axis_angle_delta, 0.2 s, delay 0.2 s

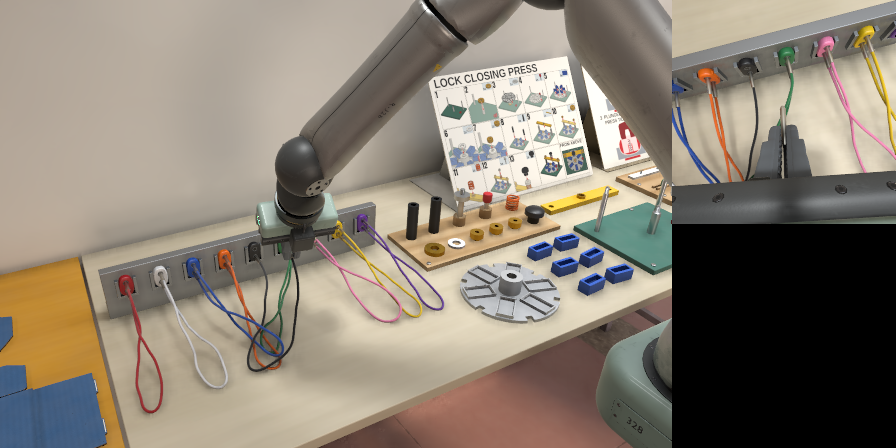R 367 -495 116, -9 -49 -87, -99 17 0, 5. Camera 663 232 606, -40 -77 -49, -89 46 0

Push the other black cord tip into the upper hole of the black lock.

position: 2.6 -4.8 -3.2; rotation: 0.00 -0.02 1.00 9.8; gripper: 0.0
